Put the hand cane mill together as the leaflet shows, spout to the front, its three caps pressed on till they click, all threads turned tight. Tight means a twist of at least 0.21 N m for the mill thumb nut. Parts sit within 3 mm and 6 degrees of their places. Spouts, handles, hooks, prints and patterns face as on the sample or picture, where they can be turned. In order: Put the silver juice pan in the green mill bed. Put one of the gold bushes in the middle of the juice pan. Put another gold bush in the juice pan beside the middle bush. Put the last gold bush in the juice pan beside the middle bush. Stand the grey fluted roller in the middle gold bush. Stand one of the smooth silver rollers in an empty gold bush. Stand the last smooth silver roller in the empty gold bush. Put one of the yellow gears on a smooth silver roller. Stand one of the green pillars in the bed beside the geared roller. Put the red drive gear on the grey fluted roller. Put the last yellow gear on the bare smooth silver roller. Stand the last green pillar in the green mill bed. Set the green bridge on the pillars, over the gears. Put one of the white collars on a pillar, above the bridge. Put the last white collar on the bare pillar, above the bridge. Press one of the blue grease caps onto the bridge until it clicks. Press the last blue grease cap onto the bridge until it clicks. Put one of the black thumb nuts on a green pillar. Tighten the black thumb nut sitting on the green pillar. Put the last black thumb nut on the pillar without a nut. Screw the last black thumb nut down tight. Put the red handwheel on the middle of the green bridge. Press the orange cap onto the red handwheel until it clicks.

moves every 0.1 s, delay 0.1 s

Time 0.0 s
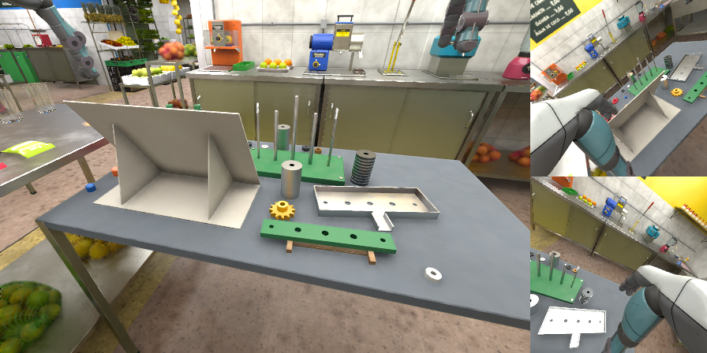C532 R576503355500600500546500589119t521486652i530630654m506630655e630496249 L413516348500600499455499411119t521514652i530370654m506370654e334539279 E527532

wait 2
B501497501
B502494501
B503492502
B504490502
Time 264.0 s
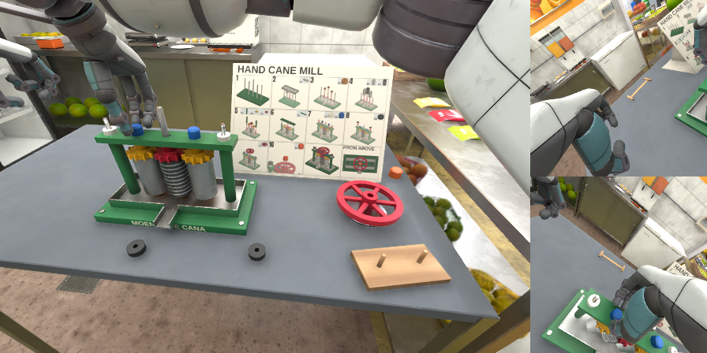C536 R435548361504599487512513598029t522533653i534582654m509583654e542498313 L367548384500600500461500408017t525468634i525416636m509446593e334523254 E507536

R500485498t500491500i500509501m500509501
R499474491t500492500i500509500m500508500e499483493
R498465480501501500500
R499460470502503500500t500497500
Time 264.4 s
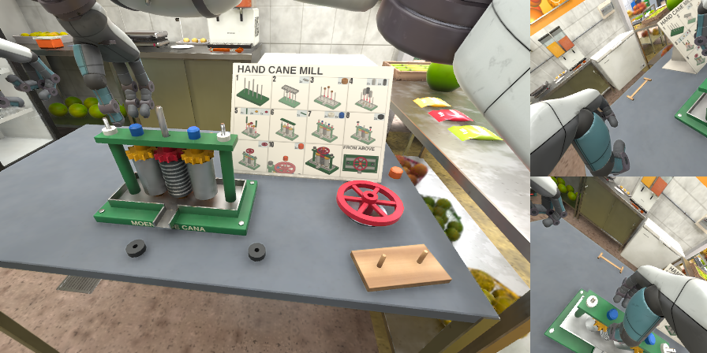C536 R435538356504599487512512598047t521525653i534592654m509592654e542492310 L367548384500600500461500408017t525468634i525416636m509446593e334522254 E507536

R502460465502503500500e504463482
R515469464502503500500e517460480
R530479464502504500500e531476488
R540496468501504501500e541497498
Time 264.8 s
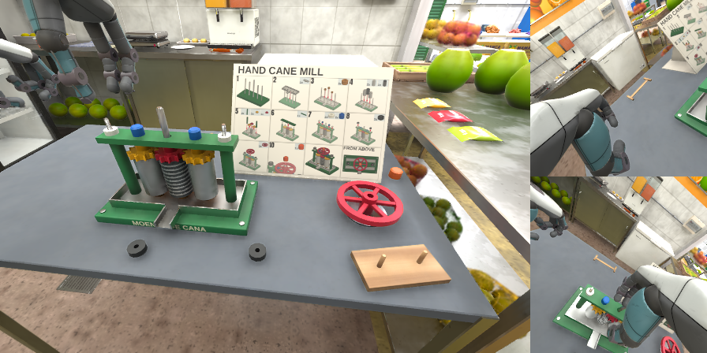C536 R441525341503600491518508598049t521523653i534593654m509592654e550479304 L367548384500600500461500408017t525468634i525416636m509446593e335523255 E507536

R545511474501503500500e545504500
R543526480500503500500e542508501
R537536484500503500500
R534542488501503499500
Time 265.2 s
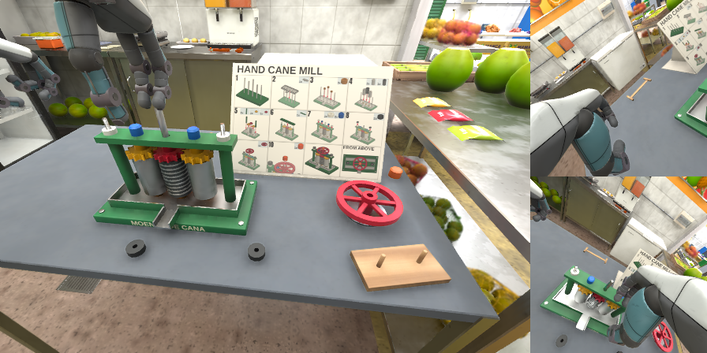C536 R459533332501600493522506597049t521523653i534593654m509592654e568482304 L367548384500600500461500408017t525468634i525416636m509446593e334523254 E508536

R532545490501503499500
R532546491501503500500e528518503
R532545491501503500500e527518502
R532544490501503500500e526518501
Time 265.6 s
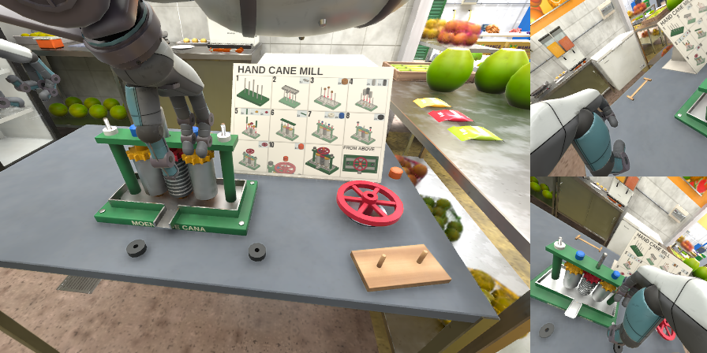C536 R473553327500600496526504596049t521523653i534593654m509592654e580490305 L367548384500600500461500408017t525468634i525416636m509446593e334523254 E507536

R531544490501503500500e524519501
R531544490501503500500e523519500
R531544490501503500500
R530543491501503500500e520512497
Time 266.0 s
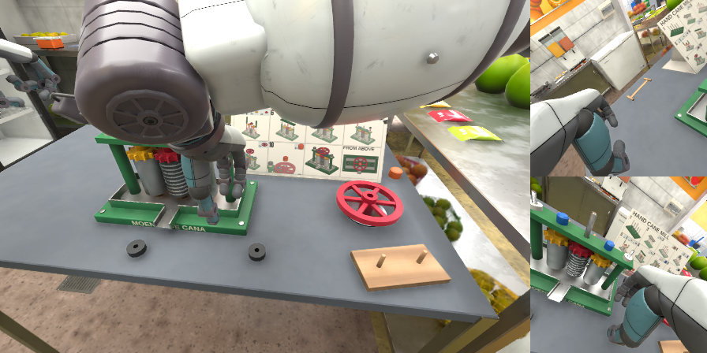C536 R486572323500600498530502595049t521523653i534593654m509592654e592498306 L367548384500600500461500408017t525468634i525416636m509446593e334523254 E507536

R528540492502503500500e517508496
R522531492
R515522494500501499500
R508511498500501499500
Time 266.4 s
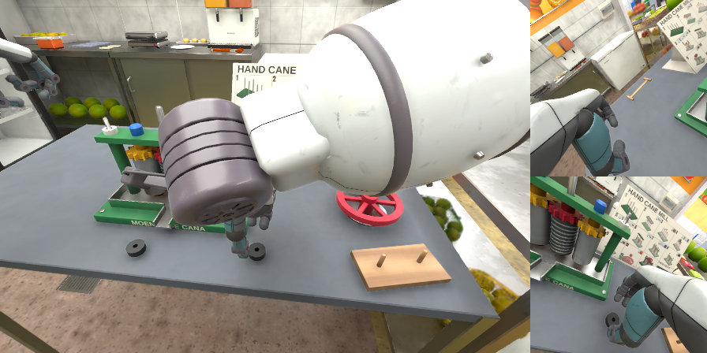C536 R496586320500600500533500594049t521523653i534593654m509592654e598503305 L367547383500600500461500408017t525468634i525416636m509446593e334522254 E507536

hold
R500501500
hold
hold
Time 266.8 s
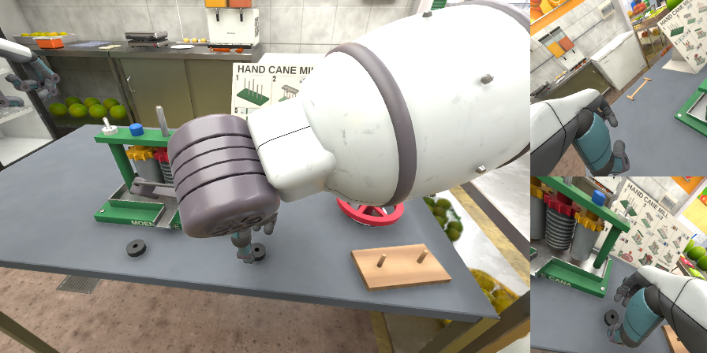C536 R497587320500600500534500594049t521523653i534593654m509592654e598503305 L367547383500600500461500408017t525468634i525416636m509446593e334522254 E507536

R500505500t500502500
R500510500t500504500i500497500m500496500
R500513500t500505500i500499500m500498500
R500514500501501501500t501516497i499493499m500493498
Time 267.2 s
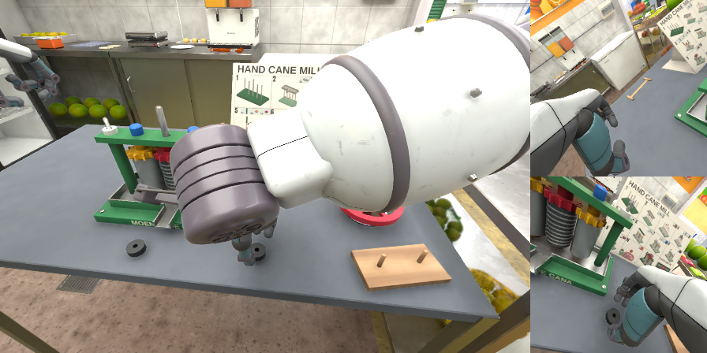C536 R497591320500600500534500594044t521527653i534591654m509590654e598506306 L367547383500600500461500408017t525468634i525416636m509446593e334522254 E507536

R500513500t500501500i500499500m500499500
R500510500500500500500t500505499i500497500m500497500e497503502
Rt499493501i500501501m500501501
hold
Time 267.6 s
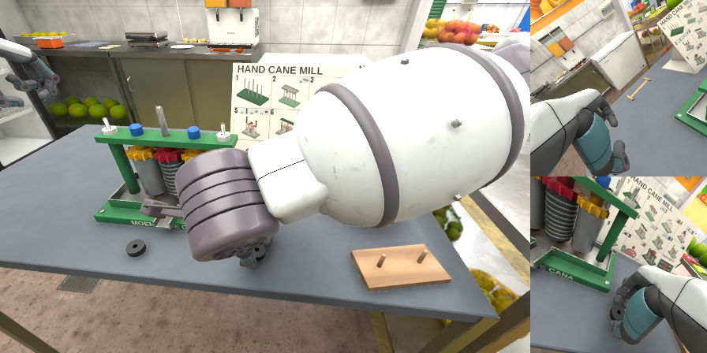C536 R497595320500600500534500594035t522532652i533588654m509587654e597508307 L367548384500600500461500408017t525468634i525416636m509446593e334522254 E508536

hold
hold
Rt500503500i500496500m500497500
Rt500507500i500493500m500494500
Rt500510500i500490500m500490500
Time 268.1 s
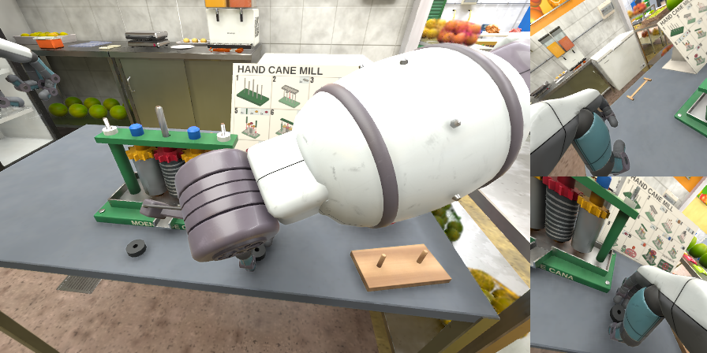C536 R497595320500600500534500594037t521529653i533587655m509587654e597508307 L367548384500600500461500408017t525468634i525416636m509446593e334522254 E508536

Rt500511500i500489500m500489500
Rt501501500i500499500m500500499
R500501500t501509497i499497498m500498498
Rt502519494i499494497m500495496
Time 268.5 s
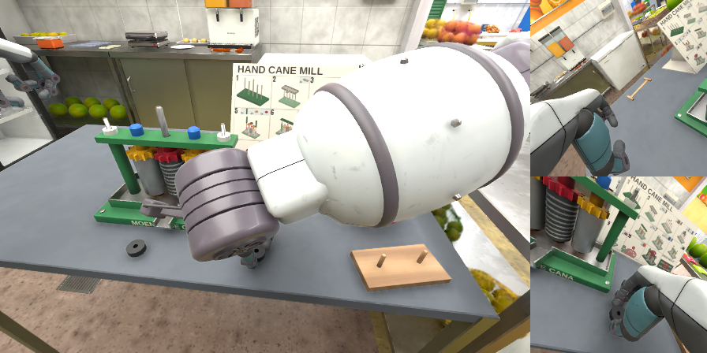C536 R497595320500600500534500594027t521534654i534581655m509581654e597508307 L367548384500600500461500408017t525468634i525416636m509446593e334523254 E507536

Rt502521493i499490496m500492496
Rt502521494i499488497m499489497
hold
hold
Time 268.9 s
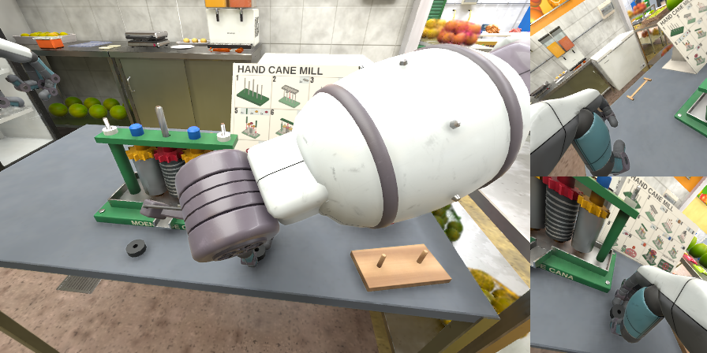C536 R497595320500600500534500594024t522537652i534581654m509581654e597508307 L367548384500600500461500408017t525468634i525416636m509446593e334522254 E507536

R500492500
R500483501500499500500
R498471504500496500500
R496462508500492500500e511477487
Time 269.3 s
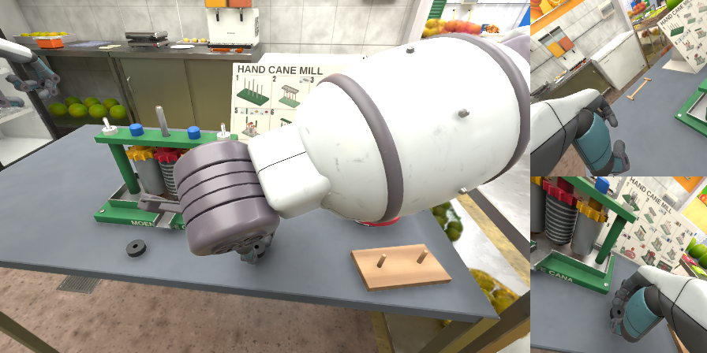C536 R497590320500600500533500594023t522537652i534580655m508580654e599505305 L367548384500600500461500408017t525468634i525416636m509446593e334522254 E507536

R494455512500488500500e514475484
R493453515500486500500e517480484
R493452516500486500500e515483485
R493452516500486501500e516497490
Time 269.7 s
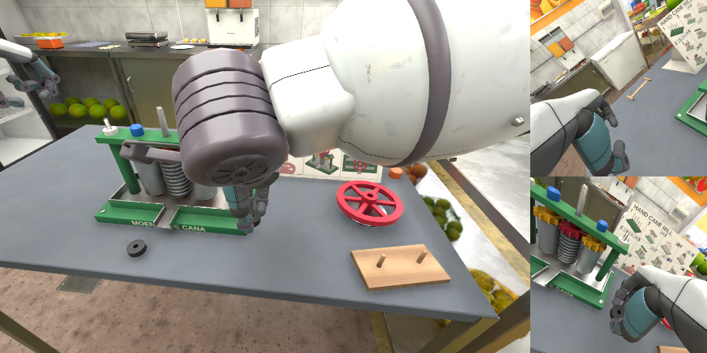C536 R494571326500600500515500599023t522537652i534580655m508580654e604495298 L367548384500600500461500408017t525468634i525416636m509446593e334523254 E507536

R493452516500485501500e515508495
R494453516500485500500e512501494
R493453516500485500500e506493493
R492454518500485501500e504493494
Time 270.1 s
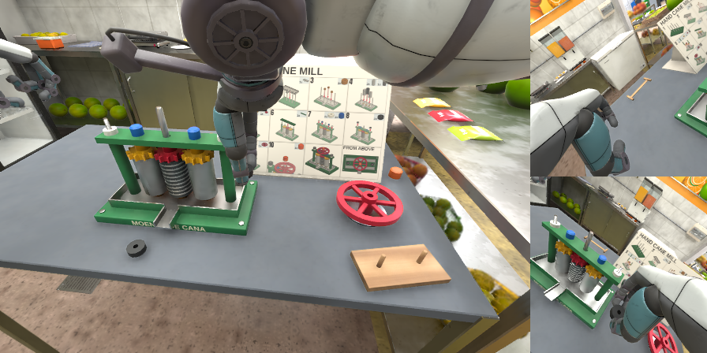C536 R491550332500600500493500600023t522537652i534580655m508580654e609495296 L367548384500600500461500408017t525468634i525416636m509446593e334522254 E508536

R488464526500485501500e500499500
R484476535500484501500e492505507
R482491540500485500500
R483499538501488500500
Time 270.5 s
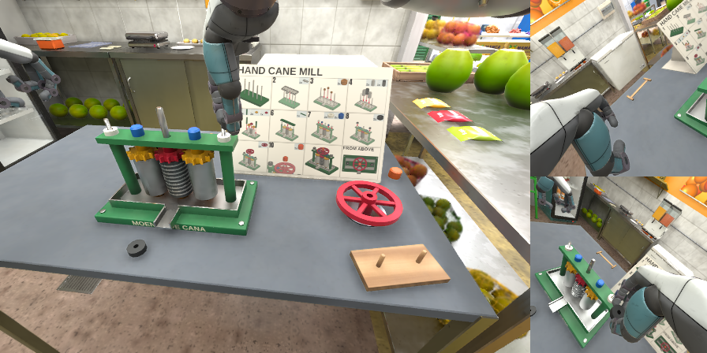C536 R485536345500600500470500595023t522537652i534580654m508580654e606496298 L367548384500600500461500408017t525468634i525416636m509446593e334523254 E508536

R488507525501493501500
R494510512501496501500
R498508503
R500503501
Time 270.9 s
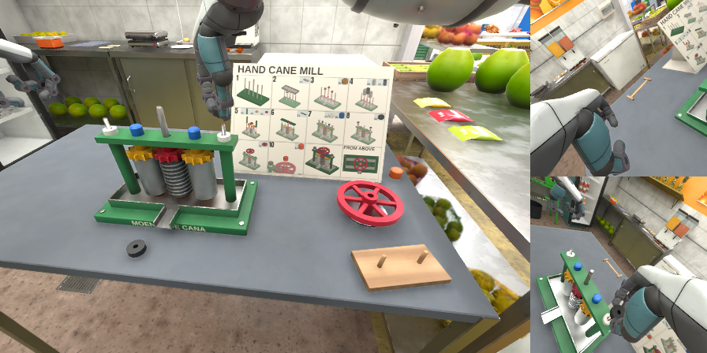C536 R481539354500600500460500592023t522537652i534580655m508580654e603501301 L367548384500600500461500408017t525468634i525416636m509446593e334523254 E507536

R500501500
hold
hold
hold
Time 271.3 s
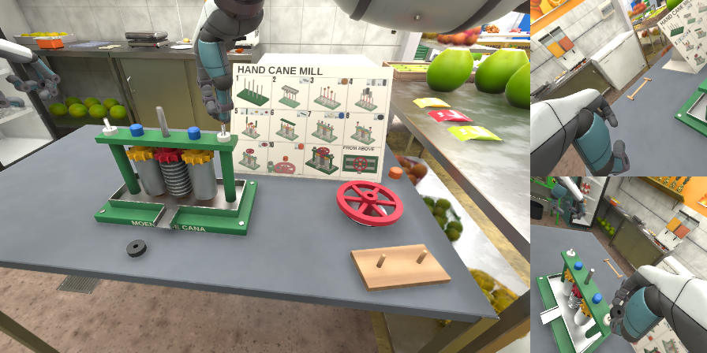C536 R481539354500600500460500592023t522537652i534580655m508580654e603501301 L367548384500600500461500408017t525468634i525416636m509446593e334523254 E507536

R500501500
R500503500
R500505501
R500506501
R500506500
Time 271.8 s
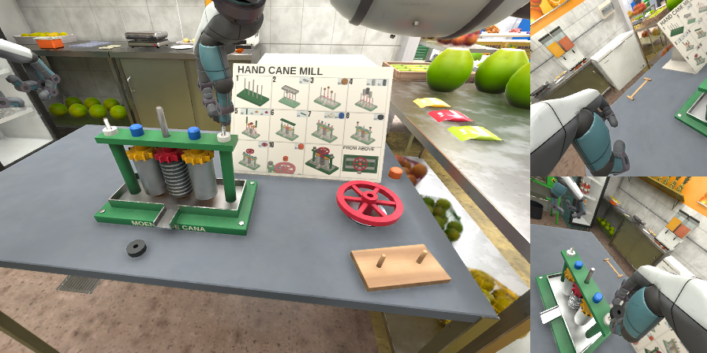C536 R481541355500600500460500592023t522537652i534580655m508580654e603502302 L367548384500600500461500408017t525468634i525416636m509446593e334523254 E507536

R500506500e501499499
R500505500
R500505500
R500506500
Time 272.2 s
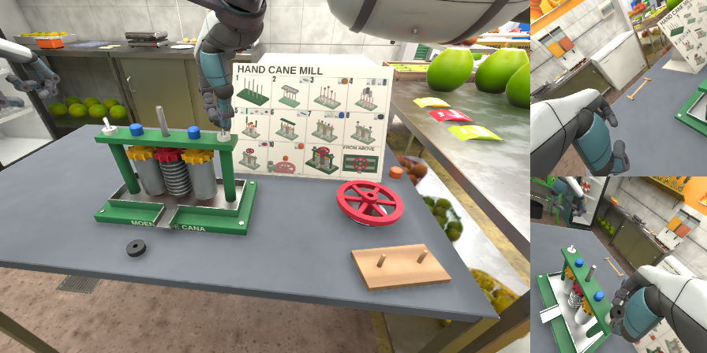C536 R481543355500600501460499592023t522537652i534580655m508580654e604502302 L367548383500600500461500408017t525468634i525416636m509446593e334523254 E507536

R500506500t501520494i498488497m500490496
R500505500
R500505500
hold
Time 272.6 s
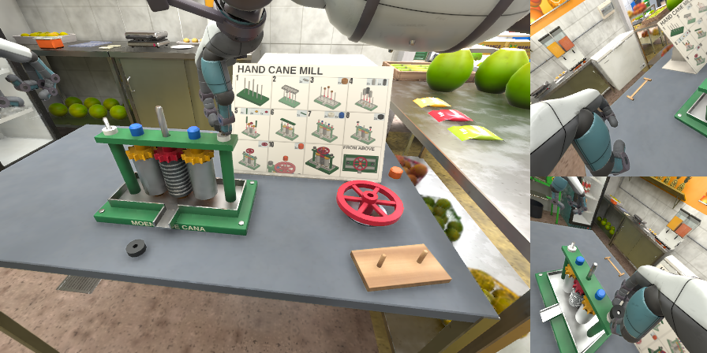C536 R481545355500600500460500592023t521536652i534580655m508580654e604503302 L367548384500600500461500408017t525468634i525416636m509446593e334522254 E507536

R500501500
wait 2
Rt500510497i499494498m500495498
Rt499500500i500499500m500499500
Rt500499500i500501500m500501500
hold
Rt501500500i500501500m500501500
Rt500499500i500501500m500501500
Rt500495500i500505500m500505500
Rt500494500i499507500m500506500
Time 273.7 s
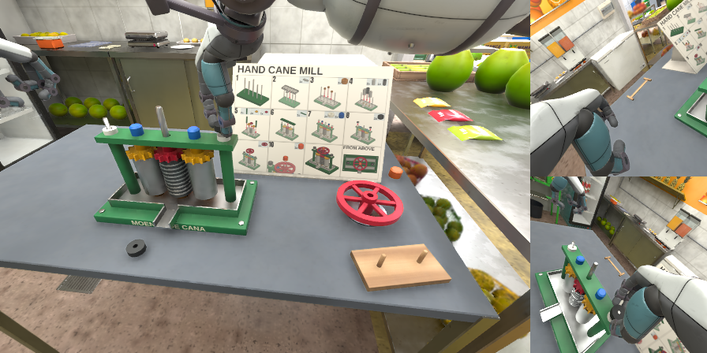C536 R481546355500600501460499592030t521533653i534583655m508583654e604503302 L367548384500600500461500408017t525468634i525416636m509446593e334522254 E507536

Rm501506500
Rt500498500i500502499m501502500
R499500502
R497501507i500499500
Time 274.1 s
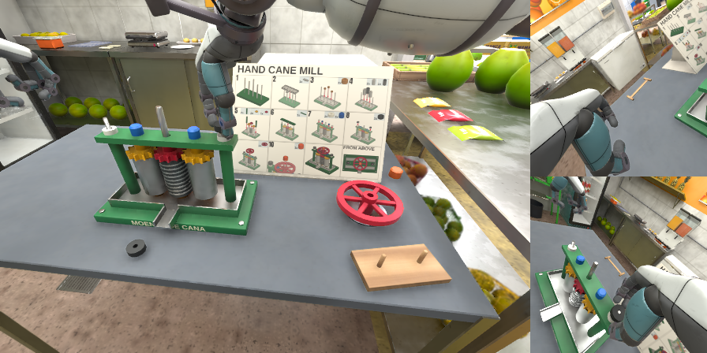C536 R481546355500600500460500592039t521528653i534588654m509588654e604504302 L367548384500600500461500408017t525468634i525416636m509446593e334522254 E507536

R491502510
R481501508
R478501511t501504500i500499500
R483502520t502509500e481499508
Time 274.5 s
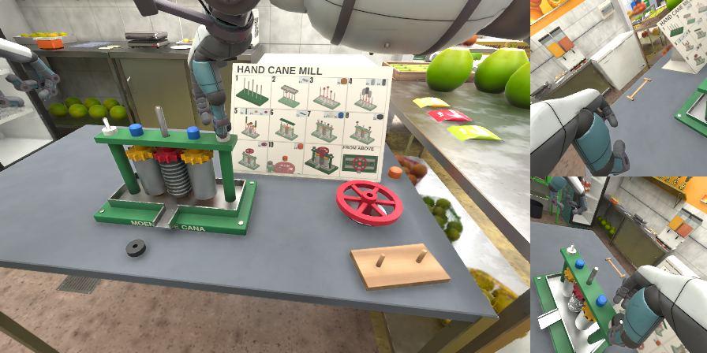C536 R474546358500600500460500592047t522520654i533588655m509588654e597504306 L367547384500600500461500408017t525468634i525416636m509446593e334523255 E508536

R496501527t500512499e491500504
R512501526t497510499
R524501515t495506499
R528501498t494501500
